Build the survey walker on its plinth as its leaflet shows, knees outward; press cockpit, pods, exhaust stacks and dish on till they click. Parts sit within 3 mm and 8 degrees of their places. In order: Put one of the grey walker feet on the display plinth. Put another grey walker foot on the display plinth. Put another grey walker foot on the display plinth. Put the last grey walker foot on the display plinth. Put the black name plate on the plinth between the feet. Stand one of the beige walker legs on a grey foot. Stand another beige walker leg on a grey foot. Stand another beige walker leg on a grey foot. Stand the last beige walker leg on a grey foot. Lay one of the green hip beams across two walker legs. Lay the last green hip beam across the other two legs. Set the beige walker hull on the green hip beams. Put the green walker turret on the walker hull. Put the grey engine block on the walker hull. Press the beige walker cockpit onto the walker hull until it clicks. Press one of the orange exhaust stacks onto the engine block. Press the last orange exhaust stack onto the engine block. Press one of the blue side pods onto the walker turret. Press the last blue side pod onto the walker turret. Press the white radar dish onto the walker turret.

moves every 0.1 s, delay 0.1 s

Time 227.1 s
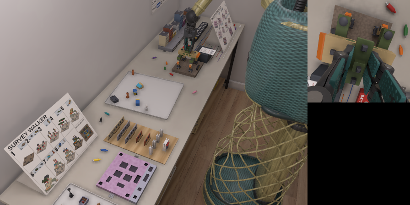C541 R563752689499600500410499544027e642606710

hold
hold
R501498499
R500488499e509495500
R497476497e512490498
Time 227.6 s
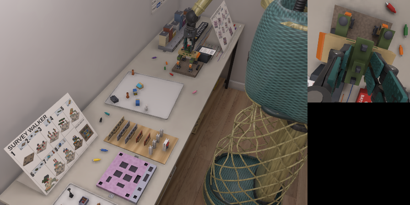C541 R563752690499600500410499544038e642606710

R484470486500502500503e497485493
R469473475500503500500e475484487
R455488467500504500500e453489482
R450504462500505499500e439497479
R451513461500505500500e436504477
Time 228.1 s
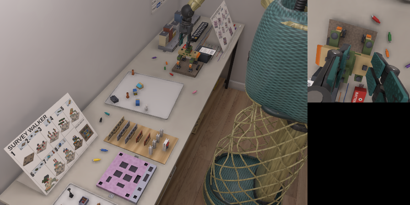C541 R551741681499600500412499548041e634599705

R452517463500505501504e438508476
R453518463500506501500e441512475
R451518462500506501500e444514473
R450518462500505501500
R450518462500505501503
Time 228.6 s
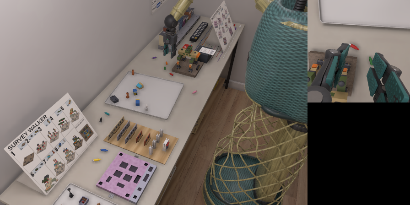C541 R525750660500600501418500557045e600603691

R451518462499505501500e453521470
R452518462499505501500e457524471
R452518464500505501500e459525469
R451518464500505501504e461526467
R451518463500505501500e463527465
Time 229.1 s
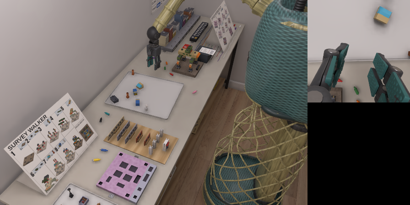C541 R498759640500600500423500564048e574615674

R451518463500505501500e465529464
R451518463500506502500e467531463
R450519463500506502503e469535462
R450519463500505501500e471537459
R451518464500505501500e472540457
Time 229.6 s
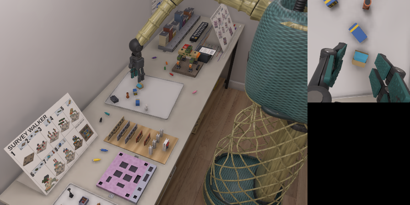C541 R471769619500600500430500572055e554632654

R452517464501505501500e477540456
R454517465501505502503
R459516469500504502500
R466513476500504501500
R477510485
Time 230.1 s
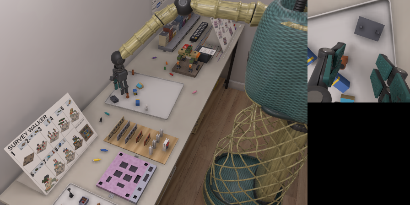C541 R446779600501600500437501578058e542655630

R487508492
R495504498
R499502500
R499500501
R500500501
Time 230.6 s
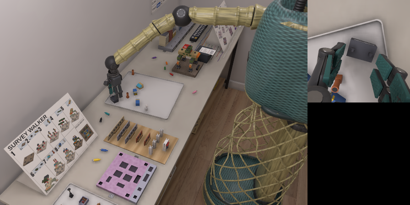C541 R439783595500600500439500579058e540664621

hold
R500499501
hold
R500499501
R500499501
hold
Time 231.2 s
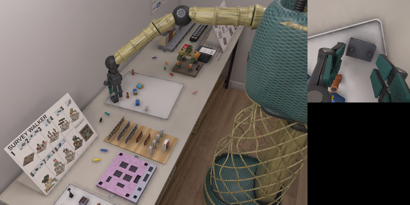C541 R439783596500600500439500579058e540664622

hold
R500509500
R500517499
R500519499
R500515500501501500460
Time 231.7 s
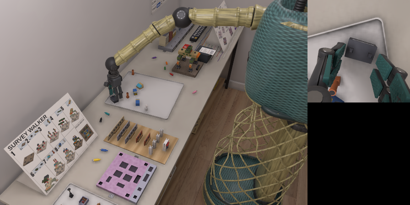C541 R439786596500600500439500579058e540667620

R501509500501501501460
R500502499500500501460
R500500500500500500490
R500498500500500500490
R501488500500500500490
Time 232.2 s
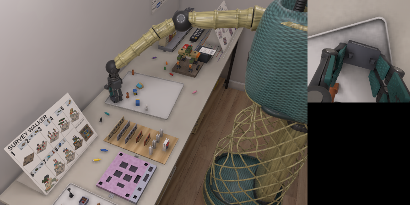C541 R439790596500600500439500580051e540671619

R503476502500498500500e501478513
R512465512500493500500e504462528
R523461523500488500500
R533465532499483499500
R540474536499479498500e521459552
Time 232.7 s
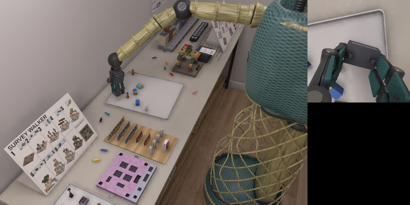C541 R444777601498600501432498573051e542654630

R542483538500478499500e524469553
R542487539500477499500e526473549
R544489541500477498500e529475547
R545488542500477499500e531479548
R545488542500476499500
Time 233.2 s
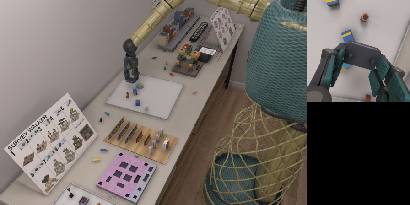C541 R467767621499600501408499539051e555635657

R545489542500476499500
R544489541500477499500
R544489541500476499500e541489543
R545489542500476498500e544492543
R545489542500476499500e546492540
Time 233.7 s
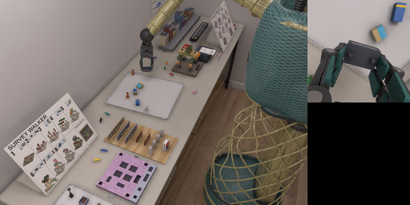C541 R493760646499600500400499491051e581624685

R544488542500476499500e548491537
R545489541500477499500e549494535
R544489540500477499500e551495533
R543489540501477499500e552498530
R541490538501479499500
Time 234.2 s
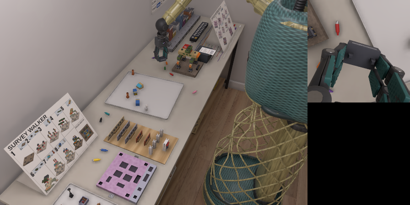C541 R515755666499600500412499453051e603621701

R538491534500480499500
R534491531500482499500
R530492528500484499500e540504516
R528493526501485499500e538505514
R526495524501486499500e536506512
